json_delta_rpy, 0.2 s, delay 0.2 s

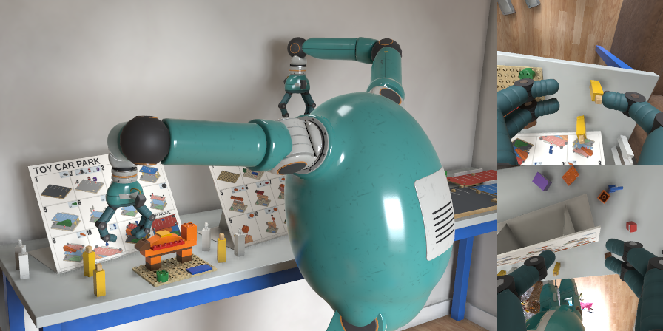R 453 -459 336, -4 3 -100, -44 -90 -1, 57, tips 0 -38 146, 12 37 146, -12 36 146. L 405 371 158, 1 1 -100, 29 96 1, 43, tips 0 31 130, 12 -29 131, -12 -29 131. Base. Camera -663 1362 714, 57 -79 -25, -81 -59 3

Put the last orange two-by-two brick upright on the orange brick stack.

{"right": {"position": {"x": 0.4, "y": -33.7, "z": -26.6}, "rotation": {"roll": 0.4, "pitch": 0.5, "yaw": -6.6}}}
